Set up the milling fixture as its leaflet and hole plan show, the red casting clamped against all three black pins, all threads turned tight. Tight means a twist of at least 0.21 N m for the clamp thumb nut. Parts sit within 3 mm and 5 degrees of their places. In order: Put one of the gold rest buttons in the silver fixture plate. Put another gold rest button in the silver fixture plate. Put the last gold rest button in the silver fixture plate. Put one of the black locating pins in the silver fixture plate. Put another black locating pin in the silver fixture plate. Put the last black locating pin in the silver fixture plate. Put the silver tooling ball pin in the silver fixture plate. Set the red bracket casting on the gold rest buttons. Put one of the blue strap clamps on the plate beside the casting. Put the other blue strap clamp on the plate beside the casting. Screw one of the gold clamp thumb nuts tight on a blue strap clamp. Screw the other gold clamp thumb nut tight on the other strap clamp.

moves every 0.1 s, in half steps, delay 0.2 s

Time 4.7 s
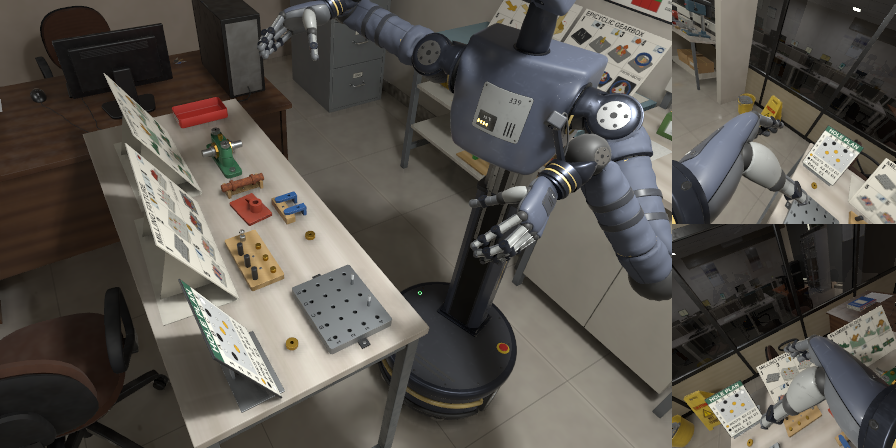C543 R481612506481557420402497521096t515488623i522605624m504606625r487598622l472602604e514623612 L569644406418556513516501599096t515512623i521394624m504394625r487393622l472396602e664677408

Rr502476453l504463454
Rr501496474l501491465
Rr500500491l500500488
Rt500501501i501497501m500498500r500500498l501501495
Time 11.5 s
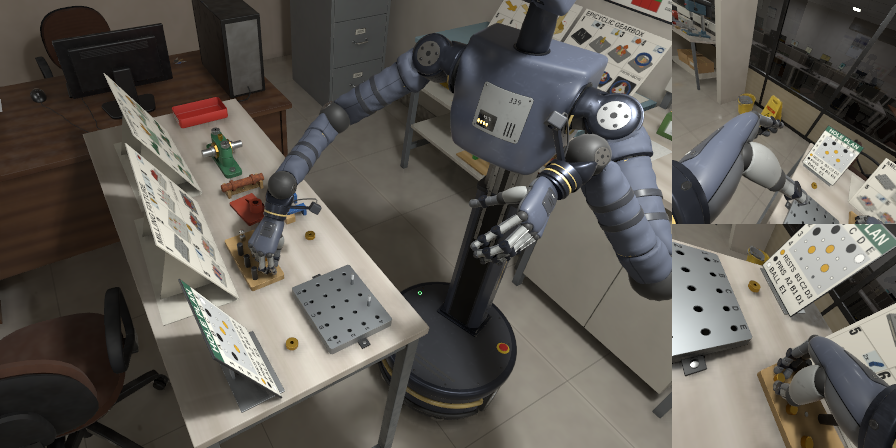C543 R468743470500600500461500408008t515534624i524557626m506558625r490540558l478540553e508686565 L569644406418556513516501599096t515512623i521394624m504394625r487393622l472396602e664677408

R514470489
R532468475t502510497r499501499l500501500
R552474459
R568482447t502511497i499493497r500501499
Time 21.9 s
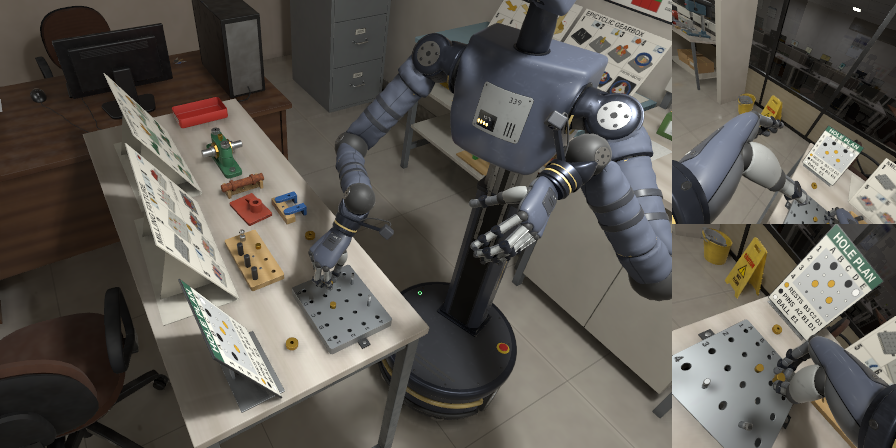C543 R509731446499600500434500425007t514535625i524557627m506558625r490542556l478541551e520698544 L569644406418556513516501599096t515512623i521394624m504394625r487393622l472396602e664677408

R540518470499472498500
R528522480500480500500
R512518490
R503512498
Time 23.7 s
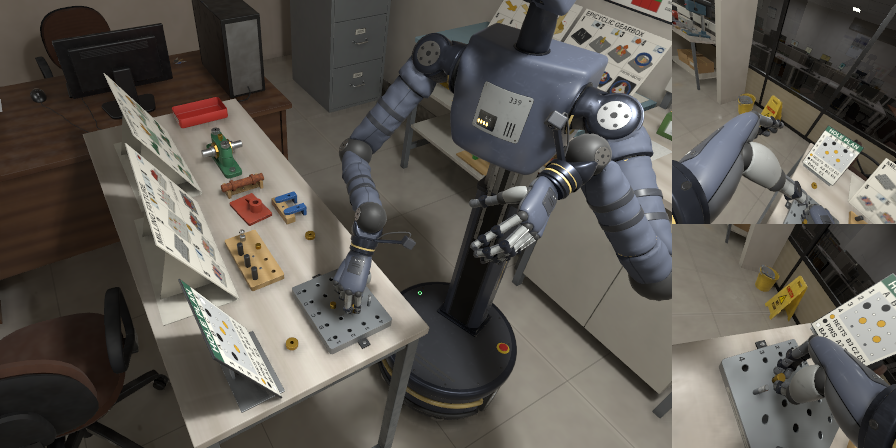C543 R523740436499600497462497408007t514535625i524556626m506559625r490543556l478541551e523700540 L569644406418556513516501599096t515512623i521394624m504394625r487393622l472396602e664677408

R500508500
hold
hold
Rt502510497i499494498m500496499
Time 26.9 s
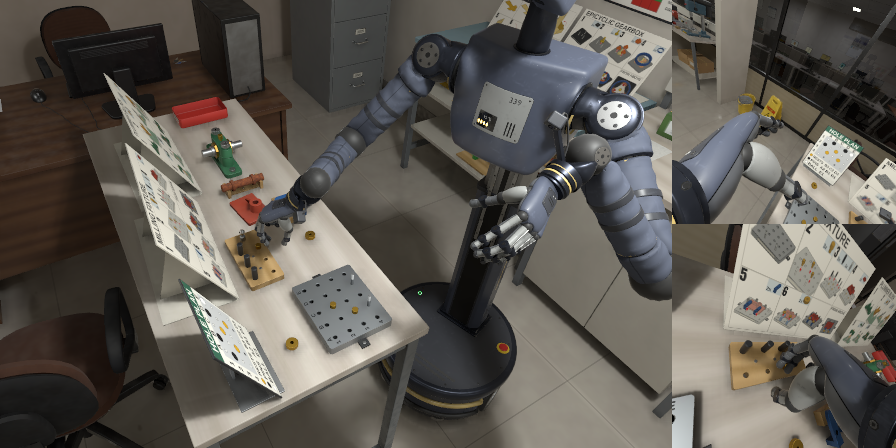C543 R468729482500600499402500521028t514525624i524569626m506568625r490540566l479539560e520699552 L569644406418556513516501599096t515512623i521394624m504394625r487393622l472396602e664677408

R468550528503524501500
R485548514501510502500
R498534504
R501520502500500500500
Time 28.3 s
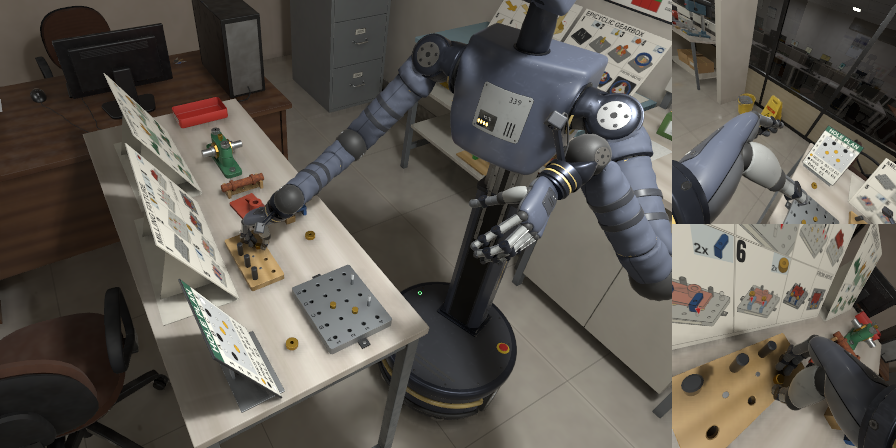C543 R456744492500600500413500550019t515529624i524563626m506564625r490540566l479539560e520699549 L569644406418556513516501599096t515512623i521394624m504394625r487393622l472396602e664677408

Rt500504500i500494500m500495500
Rt500504500i500494500m500495500
Rt500499500i499493500m500495500
Rt500503499i499497499m500499499
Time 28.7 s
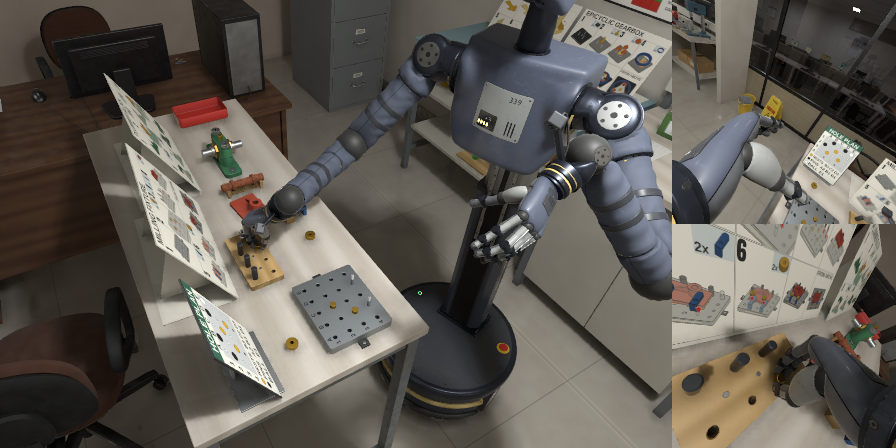C543 R456744492500600500413500550010t515532625i524557626m506558626r490540566l479539560e520699548 L569644406418556513516501599096t515512623i521394624m504394625r487393622l472396602e664677408

Rt501509497i499497498m500498498r500500498l500500498
Rt501513496i499497497m500498498r500500497
Ri499496498m500496498l501500497
Ri498494498m500495498r500500497
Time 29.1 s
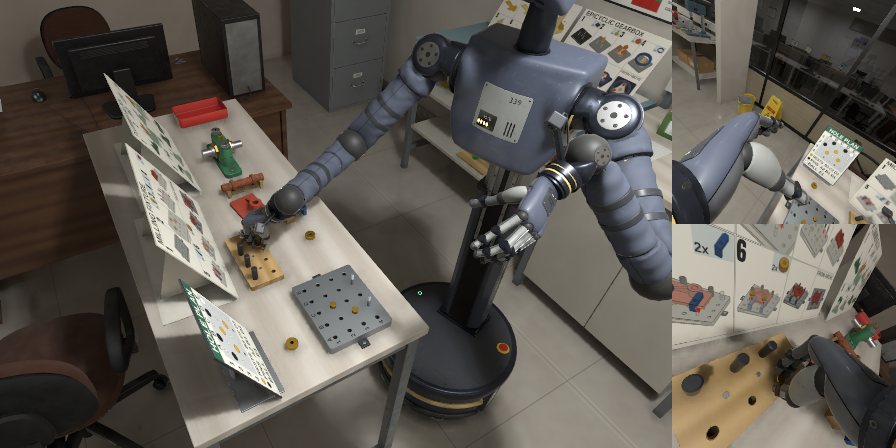C543 R456744492500600500413500550008t515533624i524556626m506557625r490540565l479539559e520699549 L569644406418556513516501599096t515512623i521394624m504394625r487393622l472396602e664677408

Rr500500497l501501497
R500498500t501509498
R500490500r500500497l500500498
R500480500l500500498
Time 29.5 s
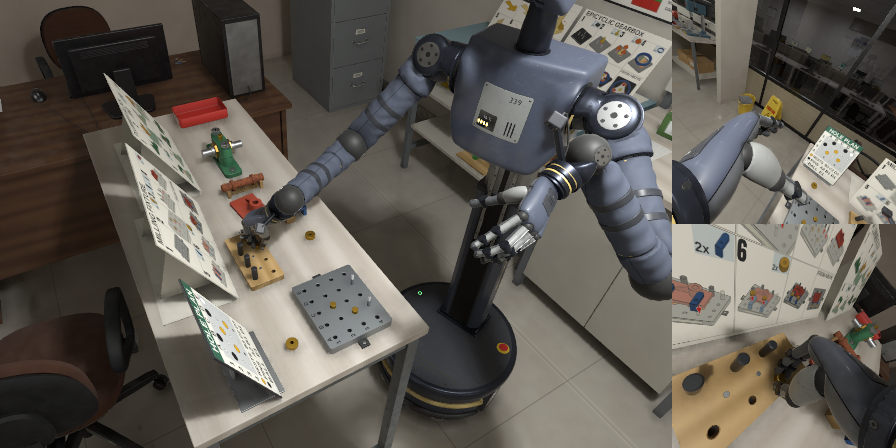C543 R456744492500600500413500550008t515534624i524556626m506557625r490540561l479540555e520699548 L569644406418556513516501599096t515512623i521394624m504394625r487393622l472396602e664677408

R500474500t501510497i499494498r500501497l500500498
R502474499
R513470491500498500500r500501498l500501498
R529468482500492500500
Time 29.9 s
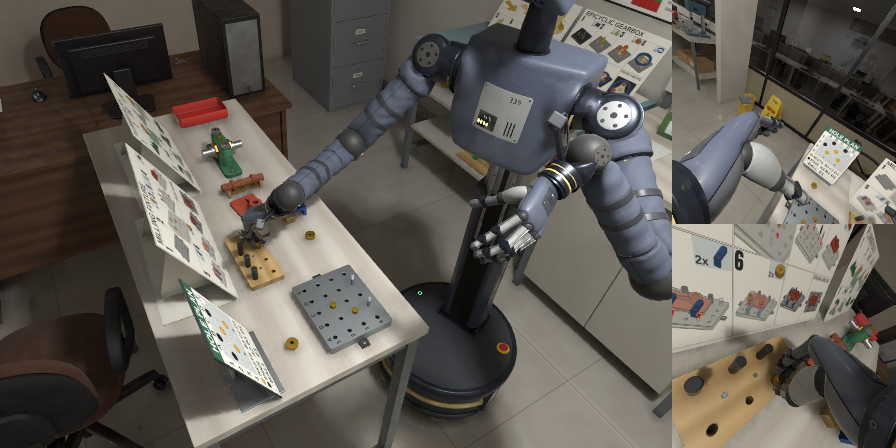C543 R456740492500600500413500550008t515534624i524556626m506557625r490540558l479540553e520698549 L569644406418556513516501599096t515512623i521394624m504394625r487393622l472396602e664677408

R549472466500486500500e503504498
R566480455500484500500r499501499l500501499e509508492
R575484447500480500500
R580488444500478500500
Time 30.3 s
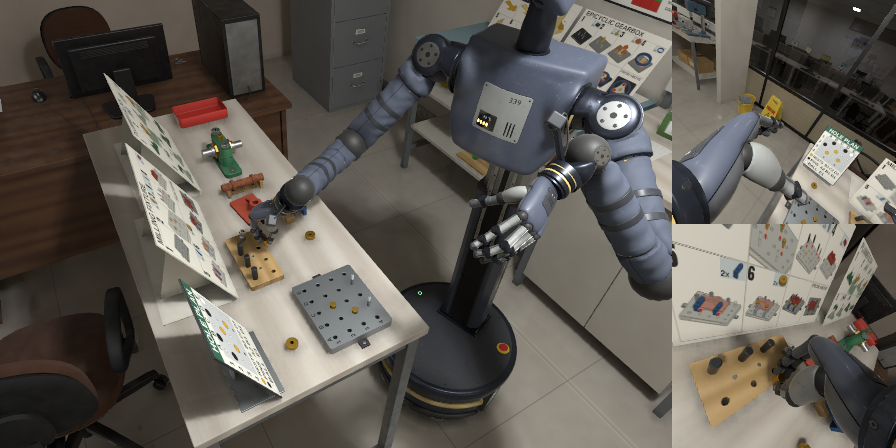C543 R464734486500600500410500543008t515534624i524556626m506557625r490541557l478541551e520699549 L569644406418556513516501599096t515512623i521394624m504394625r487393622l472396602e664677408

R584494442500478500500r500502499
R584498442501478497500
R584500442501478497500e521508473
R581500441500478500500
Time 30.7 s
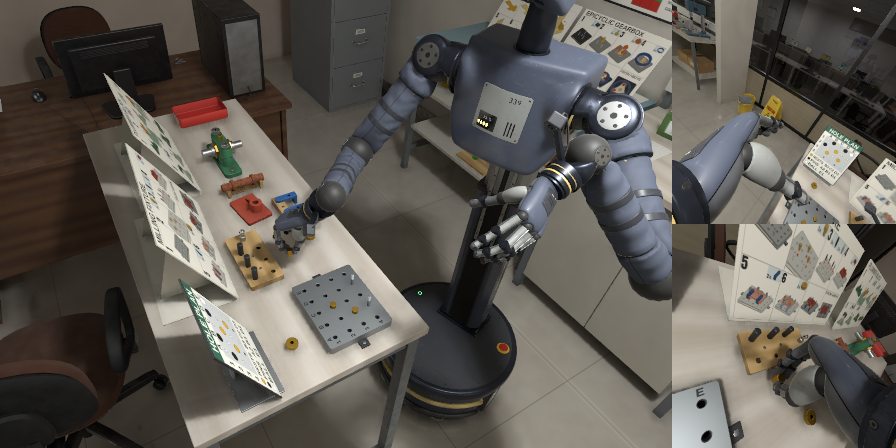C543 R482732474500600500404500528008t515534624i524556626m506557625r490543556l478542551e525702545 L569644406418556513516501599096t515512623i521394624m504394625r487393622l472396602e664677408

R579504442500478500500
R577506446499478498500
R568508454499482498500
R556512462500486500500
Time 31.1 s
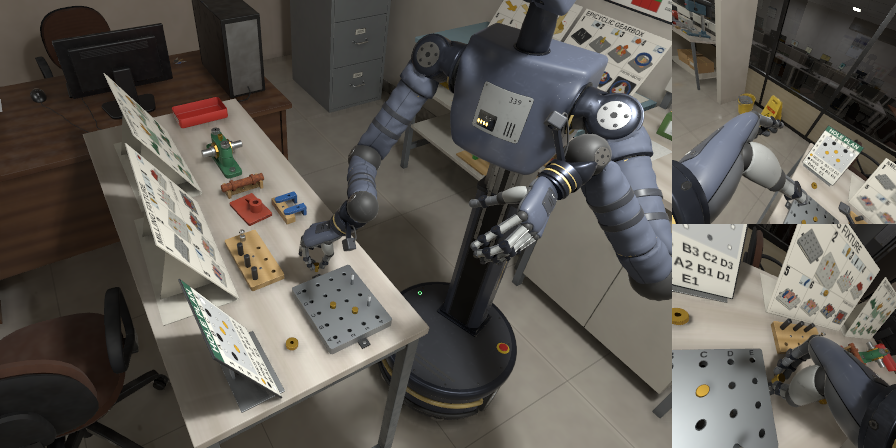C543 R500733462500600500401500512008t515534624i524556626m506557625r490543555l478542550e530704538 L569644406418556513516501599096t515512623i521394624m504394625r487393622l472396602e664677408

R541518471500488500500
R528520480499492498500
R513518491499496498500e502502499
R505512497
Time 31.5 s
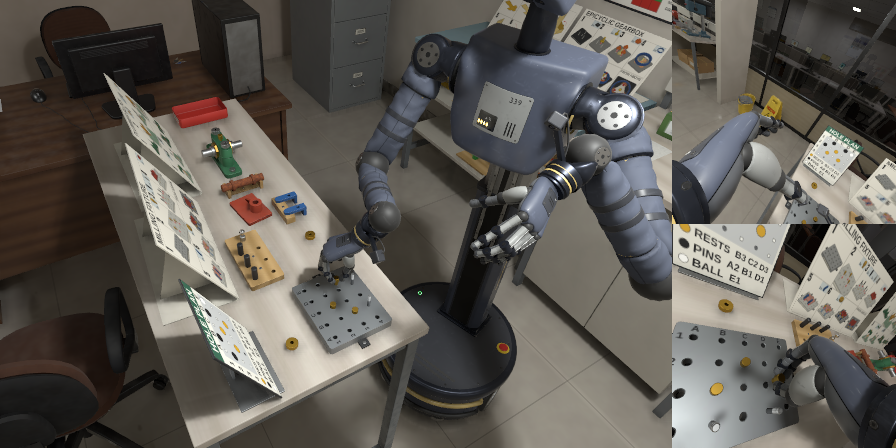C543 R511736454500600500400500501008t515534624i524556626m506557625r490543555l478542550e535705533 L569644406418556513516501599096t515512623i521394624m504394625r487393622l472396602e664677408

R500506500
hold
hold
hold
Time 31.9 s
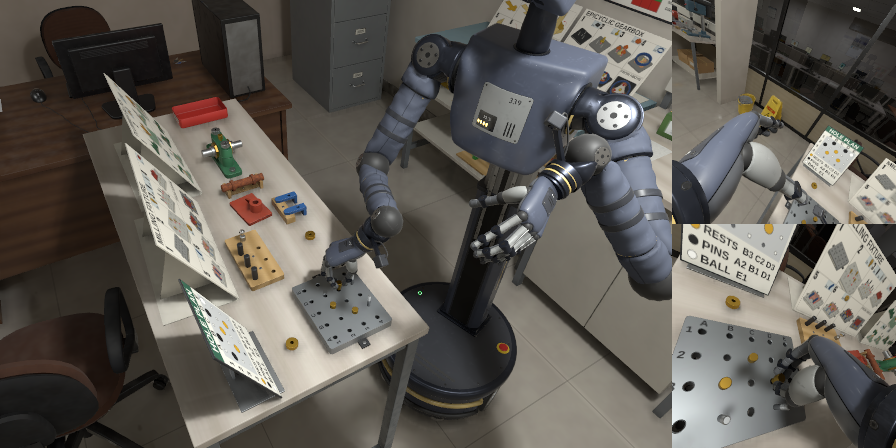C543 R512738453501600500400501500008t515534624i524556626m506557625r490543555l478542550e536706533 L569644406418556513516501599096t515512623i521394624m504394625r487393622l472396602e664677408

hold
R500500500501500502500
R500504500507500503500
R500506500508500502500
R500508500
R500510500
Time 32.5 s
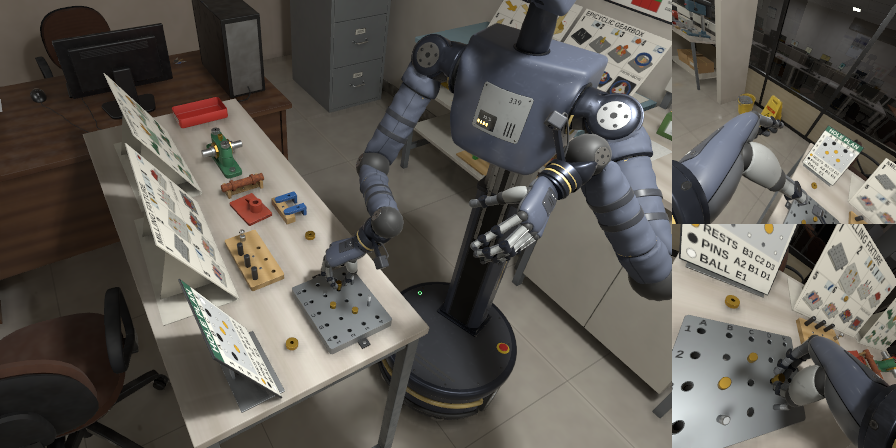C543 R512738453500600502400500500008t515534624i524556626m506557625r490543555l478542550e536706532 L569644406418556513516501599096t515512623i521394624m504394625r487393622l472396602e664677408

R501512502
R498512501
R498512501
R500510500
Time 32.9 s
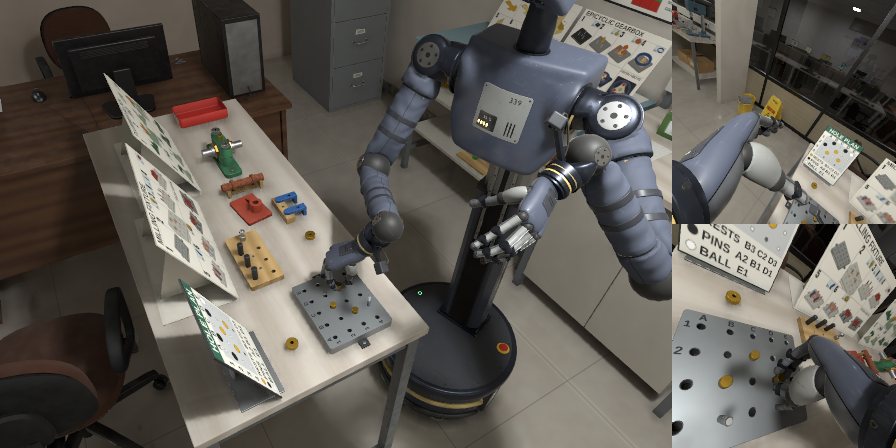C543 R512741453500600504400499500008t515534624i524556626m506557625r490543555l478542550e536706532 L569644406418556513516501599096t515512623i521394624m504394625r487393622l472396602e664677408

R500506500
hold
hold
Rt500505499i499497499m500497499
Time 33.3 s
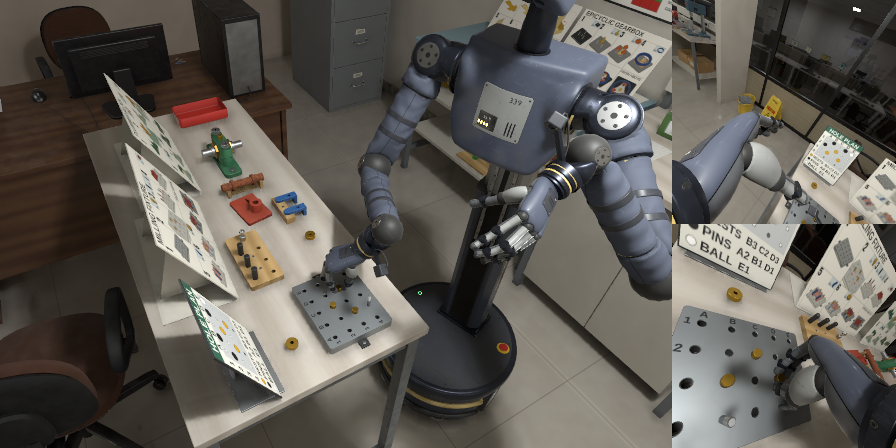C543 R512743453499600504400499500008t515534624i524556626m506557625r490543555l478542550e537706532 L569644406418556513516501599096t515512623i521394624m504394625r487393622l472396602e664677408

Rt500501500i500499500m500499500
R500498500t500499500i500501500m500501500
R498492501t500498500i500503500m500503500
R500474500t500497500i500504500m500504500
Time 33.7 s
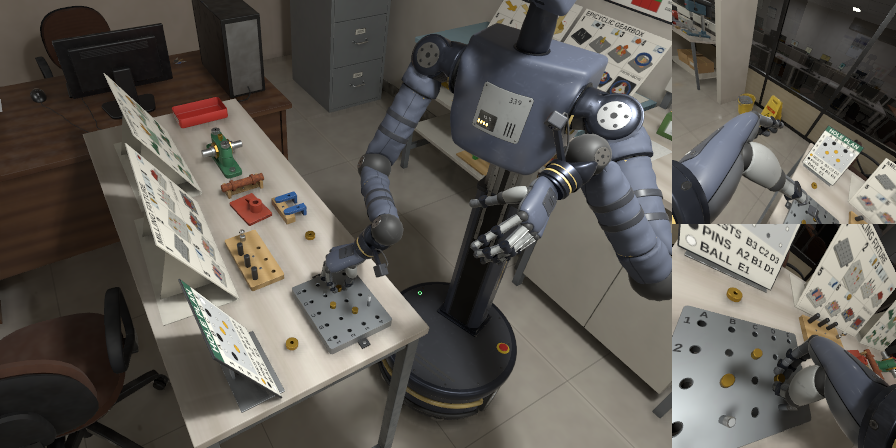C543 R512743453499600504400499500009t515533625i524556626m506557625r490543555l478542550e537706532 L569644406418556513516501599096t515512623i521394624m504394625r487393622l472396602e664677408

R500458500t500493500i500511500m500508500r500499502l500499501
R500452500i500511500m500508500r500498504l500499503
R500458500t500496500i500507500r500497505l501498506
R500476500r500498506l500500504
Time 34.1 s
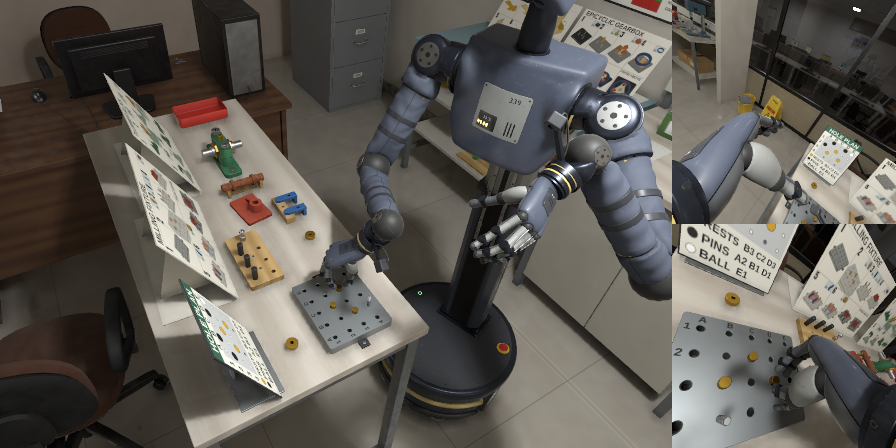C543 R512738453499600504400499500018t515529625i524561626m506562626r490543556l478542551e536705531 L569644406418556513516501599096t515512623i521394624m504394625r487393622l472396602e664677408

Rr500499503l500500502
Rr500500502l500500502
Rr500500502
hold
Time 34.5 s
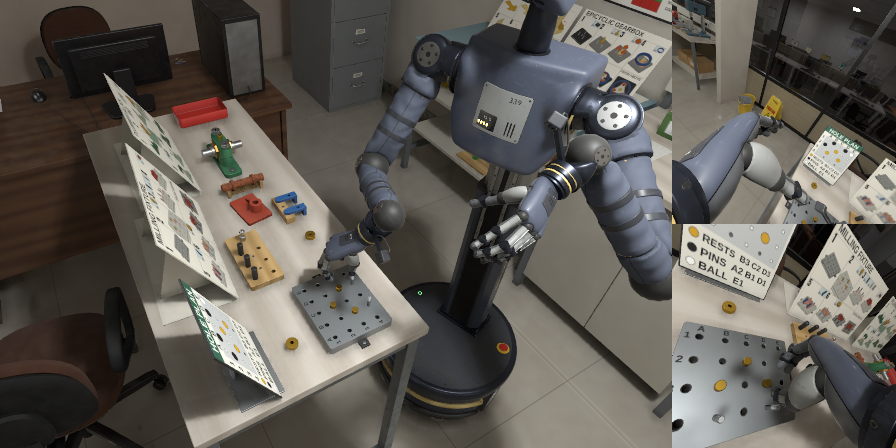C543 R512732453499600504400499500028t515525625i524568626m506568626r490540562l478540556e535704530 L569644406418556513516501599096t515512623i521394624m504394625r487393622l472396602e664677408

Rt500496501i499506501m500497498l501500501
Rt500485502i497518502m499484486r500500501
Rt500473500i495528500m499478470r500500501
Rt500469498i495529497m500481459r500500501l500499501
Rt500477497i494520496m501492466r500500501
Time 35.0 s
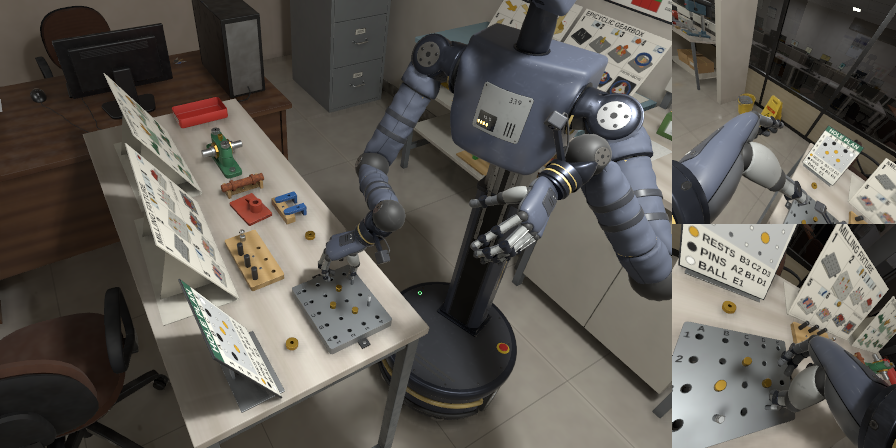C543 R512732453499600504400499500038t515516626i522581628m506557617r490540565l479540558e535704530 L569644406418556513516501599096t515512623i521394624m504394625r487393622l472396602e664677408

Rm501497483r500500501l500500501
Rm500499494l500500501
Rm500500496
R498498501498500501500t500503501i499496501m500501497
